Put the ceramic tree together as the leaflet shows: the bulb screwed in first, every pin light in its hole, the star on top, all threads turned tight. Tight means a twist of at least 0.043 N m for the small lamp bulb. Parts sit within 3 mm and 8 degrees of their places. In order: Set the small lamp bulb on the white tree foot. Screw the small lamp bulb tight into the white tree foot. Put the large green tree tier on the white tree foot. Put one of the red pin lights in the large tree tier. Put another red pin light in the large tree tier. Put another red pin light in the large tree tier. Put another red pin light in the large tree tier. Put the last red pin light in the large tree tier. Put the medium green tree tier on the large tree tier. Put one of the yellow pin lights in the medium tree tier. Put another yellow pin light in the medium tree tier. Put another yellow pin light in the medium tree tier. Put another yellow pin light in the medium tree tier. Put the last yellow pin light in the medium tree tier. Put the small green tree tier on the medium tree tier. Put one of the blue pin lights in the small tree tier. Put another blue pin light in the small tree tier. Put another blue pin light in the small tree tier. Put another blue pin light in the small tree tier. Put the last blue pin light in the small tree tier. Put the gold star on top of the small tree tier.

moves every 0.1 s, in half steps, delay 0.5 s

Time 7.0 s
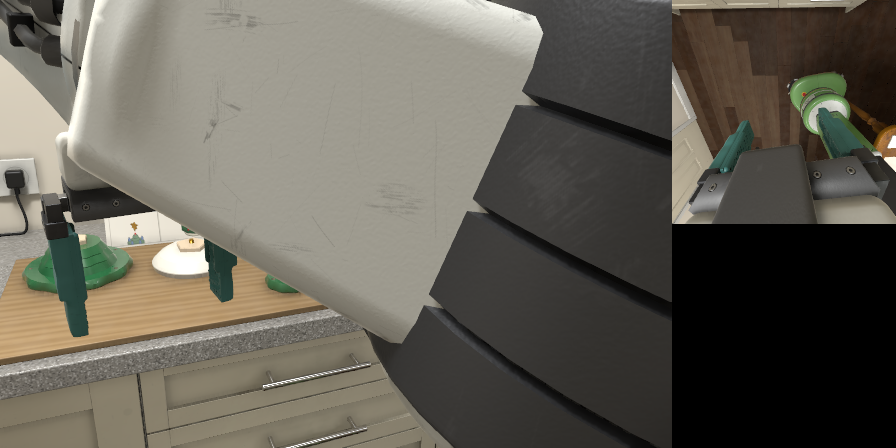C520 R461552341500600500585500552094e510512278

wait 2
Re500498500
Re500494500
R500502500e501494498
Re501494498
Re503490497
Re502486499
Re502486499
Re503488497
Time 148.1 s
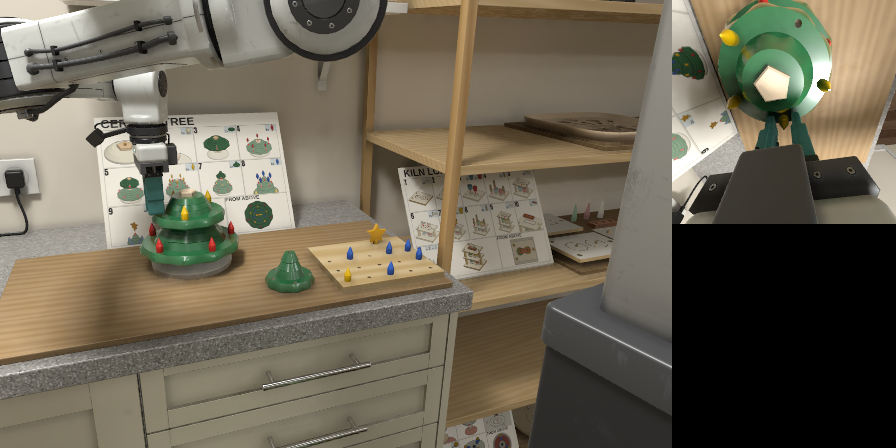C520 R411582491500600500544500410022e402512409

R593492482500508500500e500494508
R604504479500510500500
R608516478500510500500
R608524478500510500500
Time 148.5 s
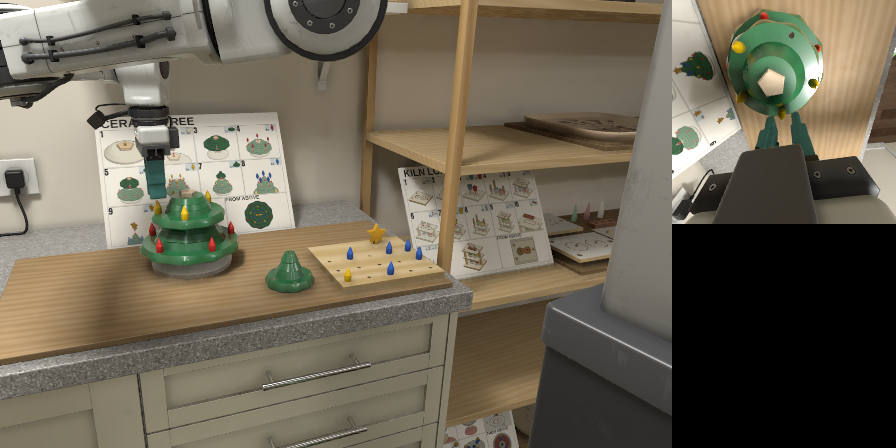C520 R414573490500600500542500409022e401508409

R606528478499510498500
R604532479499510498500
R602536477500510500500e521526548
R602536477500510500500
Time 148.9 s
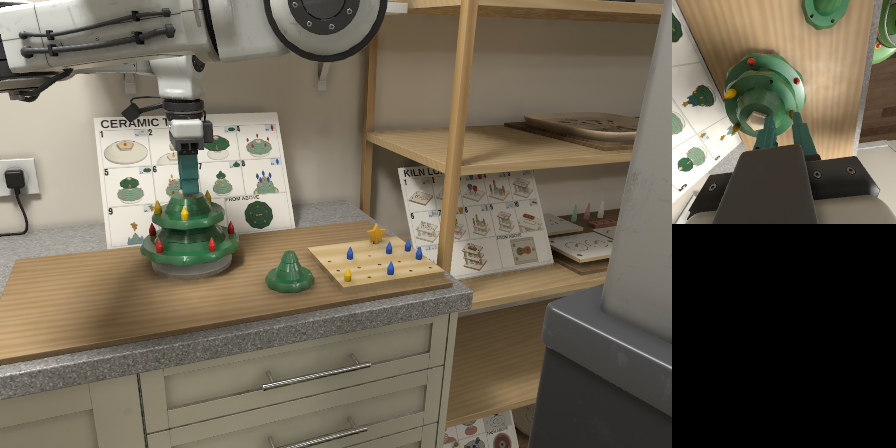C520 R432571487500600500536500407025e401507410

R602538479500510500500
R602540479499510498500
R602538479499512498500
R601538480500512500500
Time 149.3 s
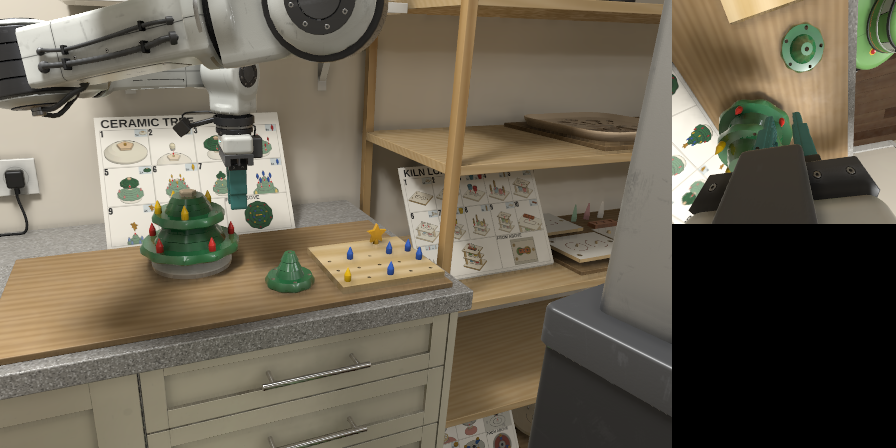C520 R454577482500600500529500404025e404513417

R599538482500510500500
R595538482500508500500
R575532486500508500500
R552526491500506500500
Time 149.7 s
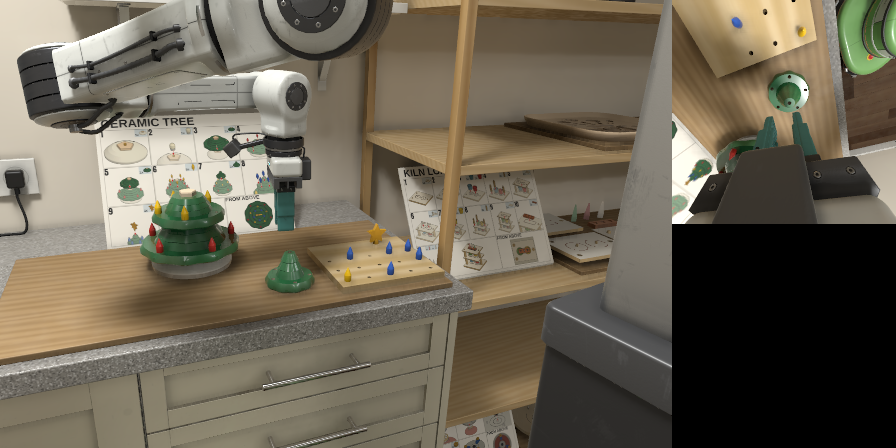C520 R476585478500600500522500402025e410520428

R526520496
R510514499
hold
R500502500
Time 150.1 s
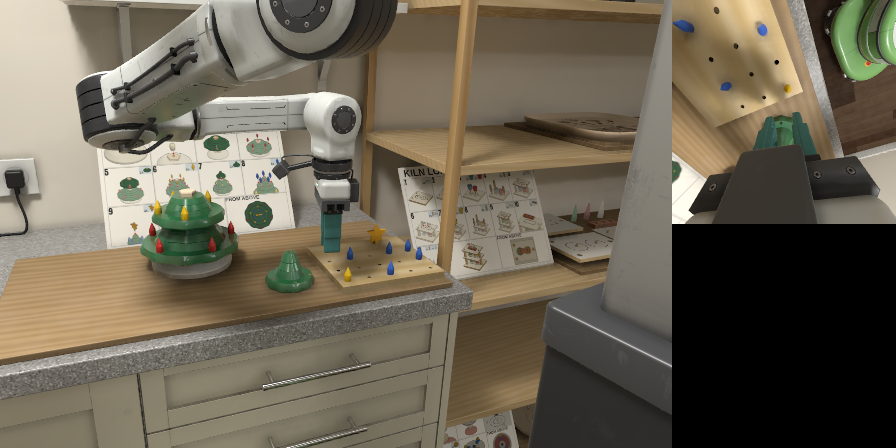C520 R497594474500600500515500401025e421530441

hold
hold
hold
R500516500e500500500
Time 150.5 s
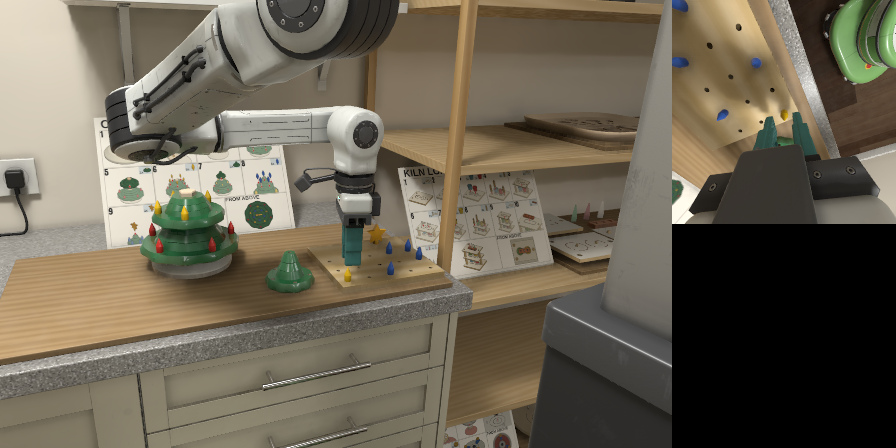C520 R504598473500600500512500401025e426534445

R500532500
R500536500
R500532500500500500497
R500522500
hold
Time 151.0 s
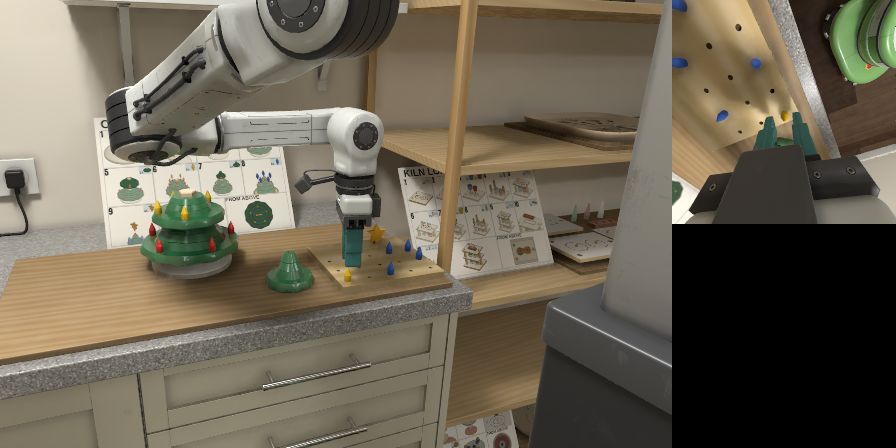C520 R504599473500600500512500401025e426534445

R500500500500500500497
hold
R500500500500500500497
hold
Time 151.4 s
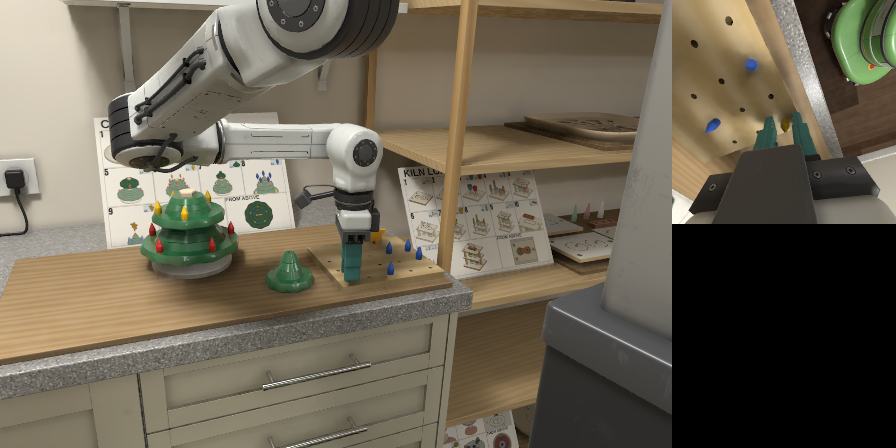C520 R504606473500600500512500401025e427536444

R500500500500500500497
hold
R500498500500500500497
hold
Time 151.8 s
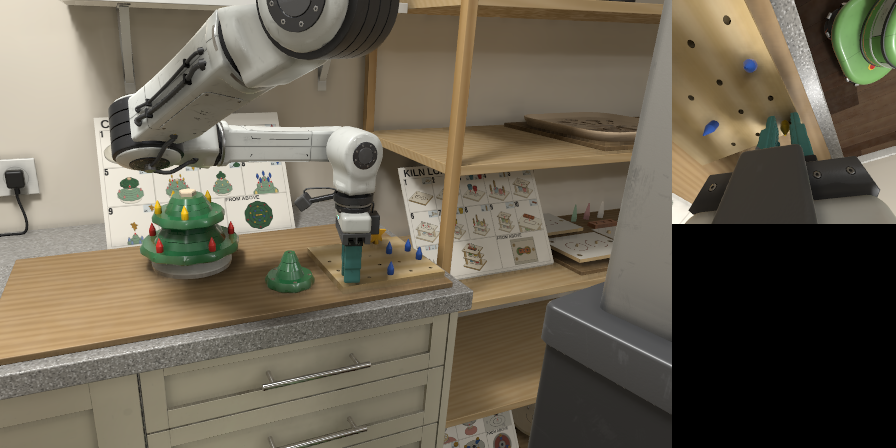C520 R504607473500600500512500401020e427537444

R500500500500500500497
hold
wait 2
R500482500
R498466501
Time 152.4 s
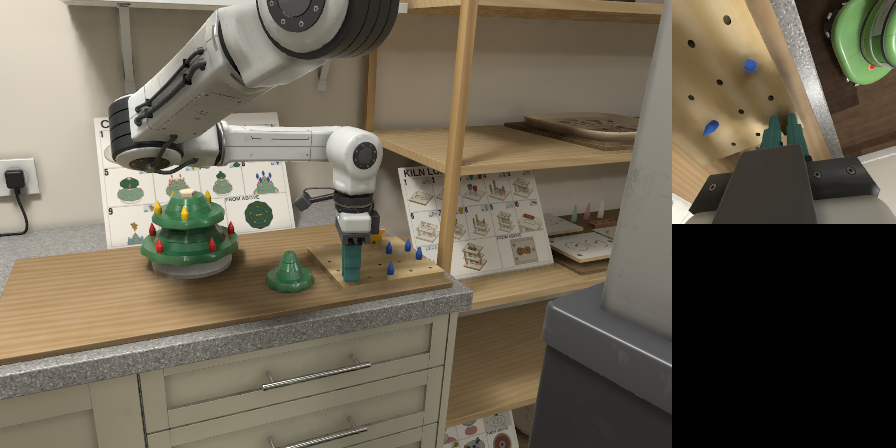C520 R504607473500600500512500401012e427537444

R485462505500504500500
R467466510500506500500
R445462519500508500500
R428458526500510500500
R416458532500512500500
R412458533500512500500
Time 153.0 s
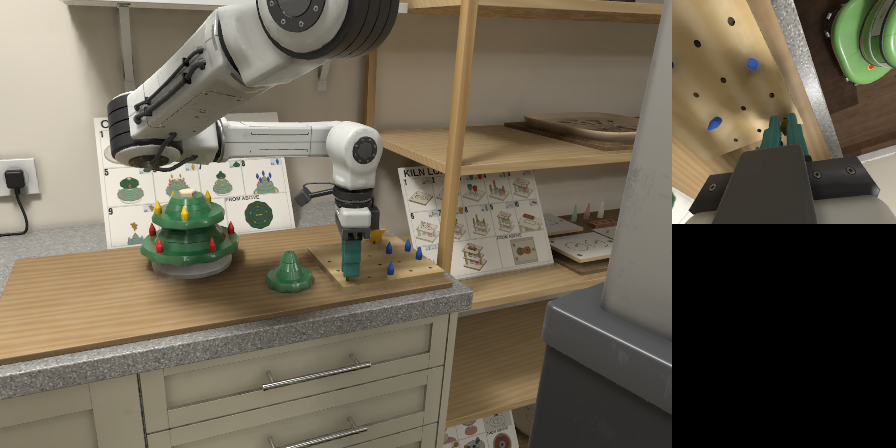C520 R503604473500600500512500401012e426535445

R409460532500512500500
R409462532500512500500
R408466534500512500500
R407466532500512500500e475458466
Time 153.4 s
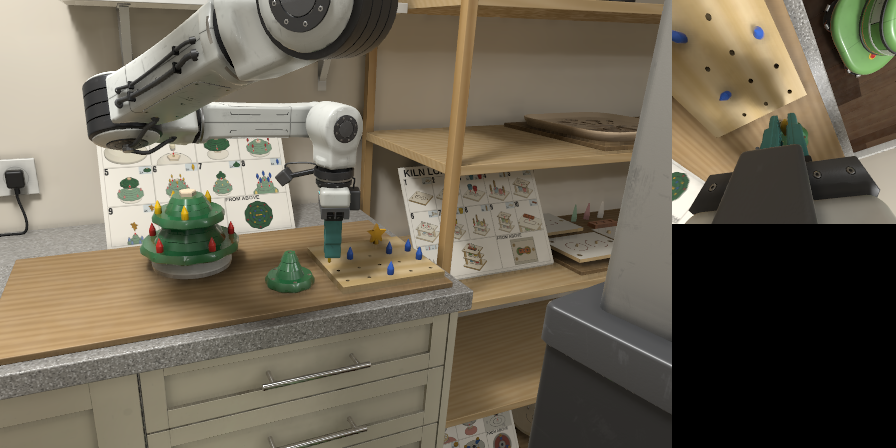C520 R493595477500600500506500400012e419527441

R407466532500512500500e478458469
R409466530500512500500
R413466529500512500500
R420468524500510500500
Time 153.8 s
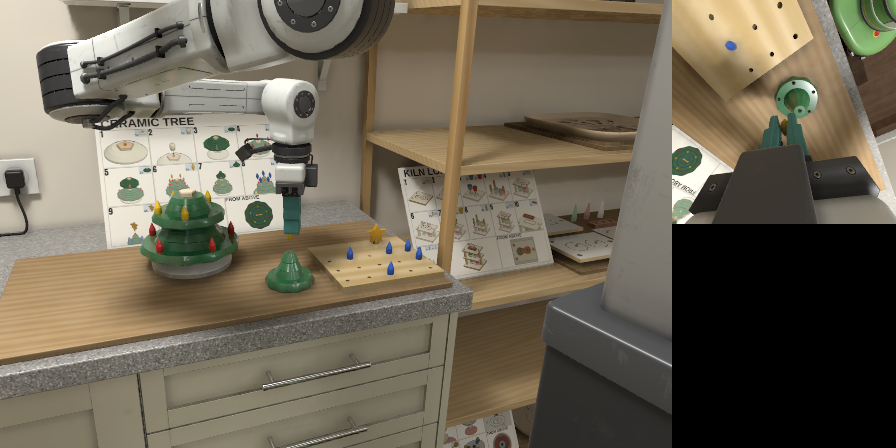C520 R474587483500600500497500400012e410517432

R439476519501508502500
R460486512
R481498506500502500500
R494506502
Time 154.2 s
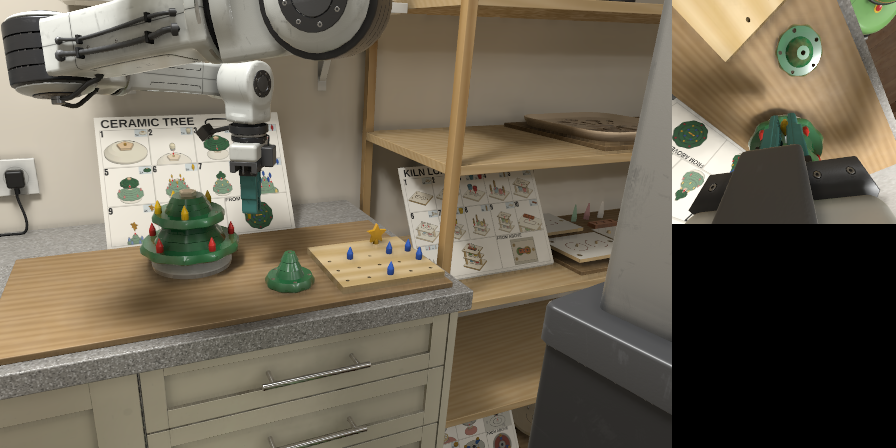C520 R455580490500600500488500401012e406509425

hold
R502502499
hold
hold
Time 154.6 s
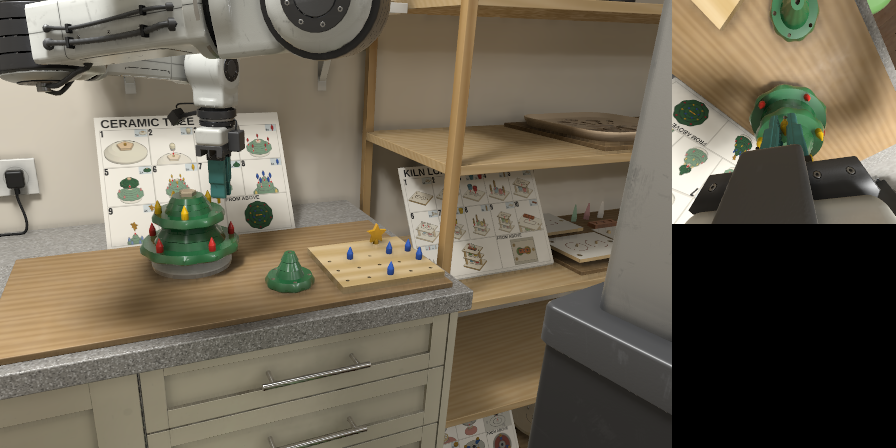C520 R441575494500600500482500402012e404506421

R499510498
R499520498
R500522500
R500518500
R500518500
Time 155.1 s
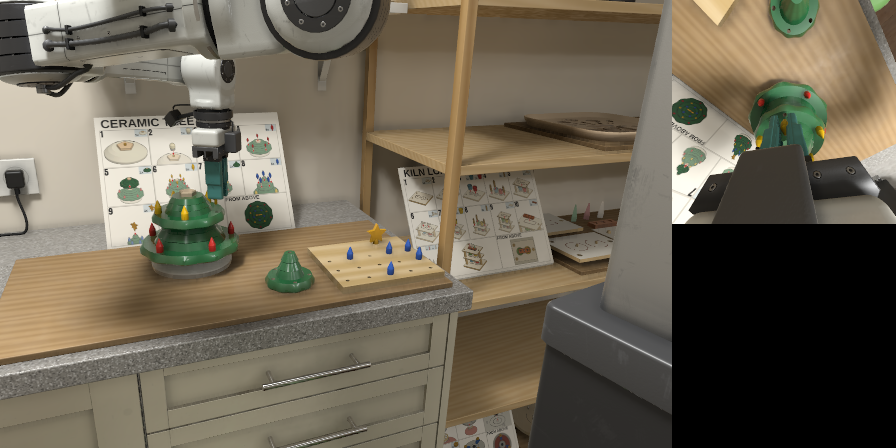C520 R440576495500600500482500402012e404506421

R500516500e501502502
R500510500
hold
hold
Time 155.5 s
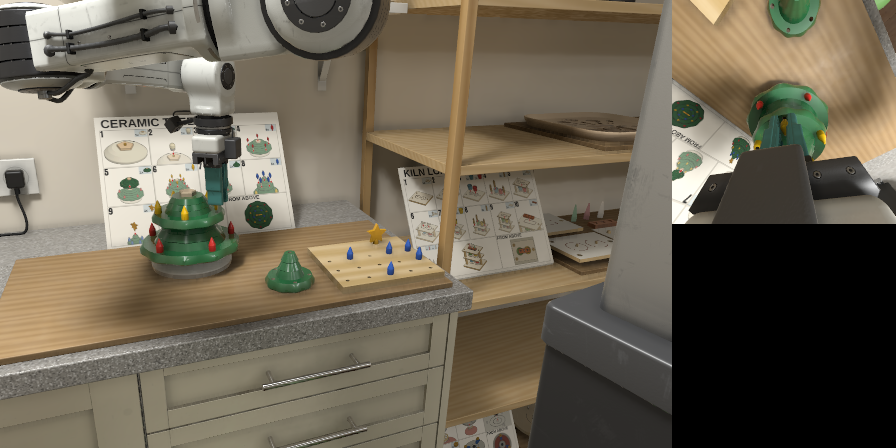C520 R440579494500600500482500402012e404508421

R500500500500500500510
hold
hold
hold
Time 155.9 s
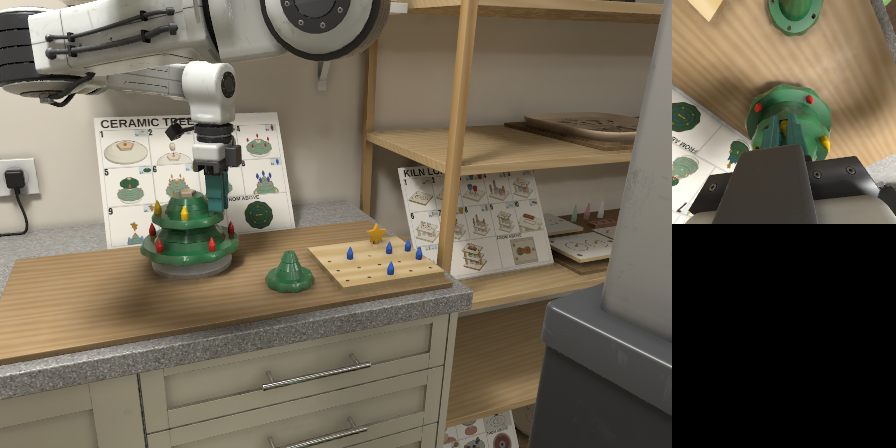C520 R440582495500600500482500402012e405509422

hold
hold
R502478499
R502458499
R505454496501502502500
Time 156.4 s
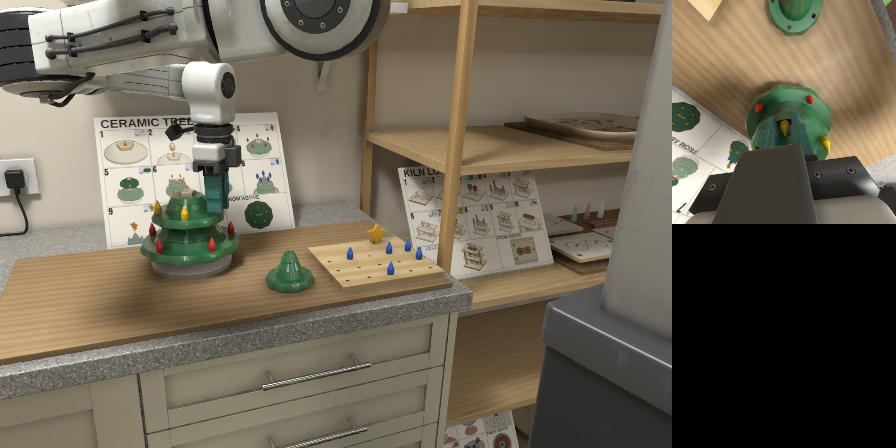C520 R440582495500600500482500402022e405509421

R513468494501502502540
R531486486500504500540
R547504477499504498540
R567520467500506500540e505512509
R580530459500506500540e505516511
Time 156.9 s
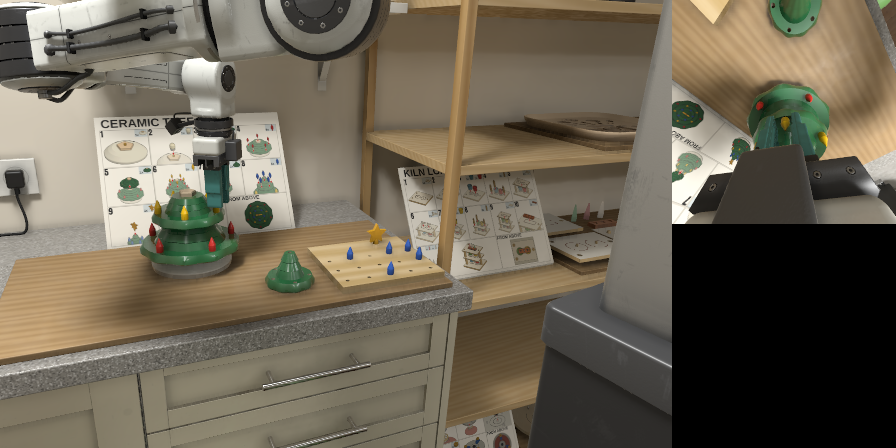C520 R440578495500600500482500402022e404507421

R585536455500508500540e509524516
R582540454500508500540e512532517
R579546457500508500534e515536523
R571550460499506498500e517536522
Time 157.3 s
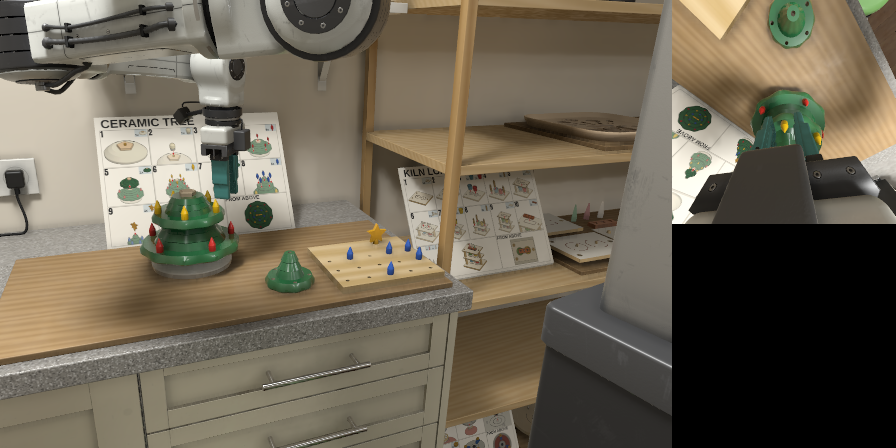C520 R445574493500600500480500402028e404506421

R553546469499504498500e515534516
R533538479500504500500e514530510
R516526491
R505516496
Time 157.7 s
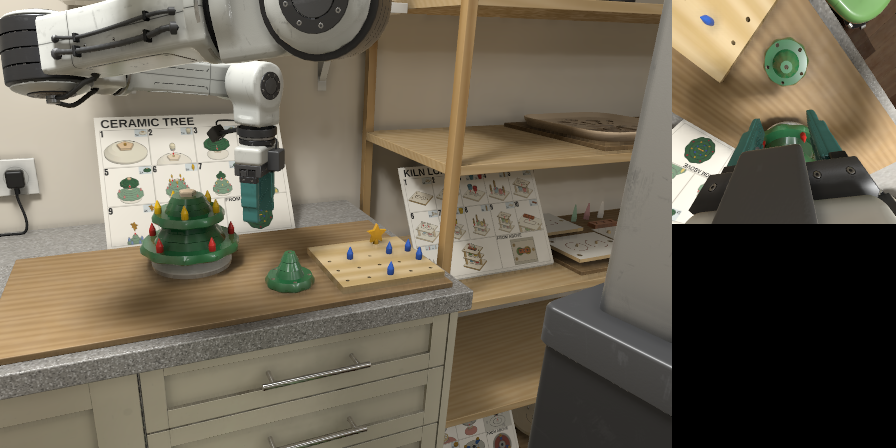C520 R461581484500600500475500403062e406511425

R500508500
hold
hold
hold
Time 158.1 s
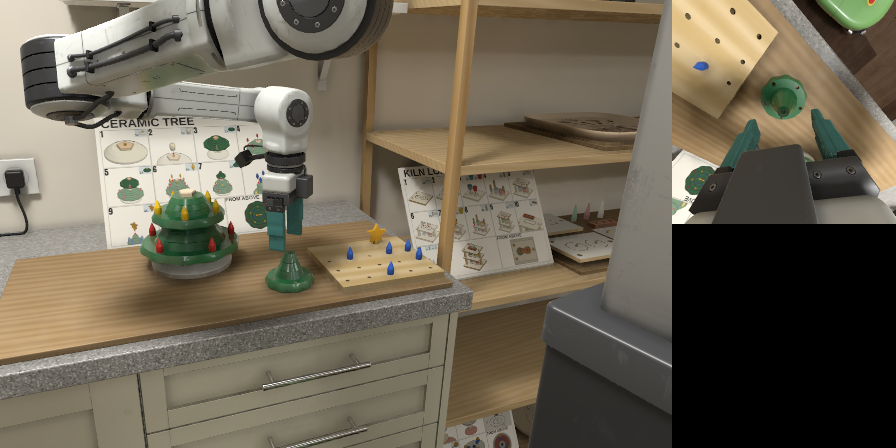C520 R475592476500600501471500404079e409518428

R502516499
R502534501
R502548501498500501500
R500550500
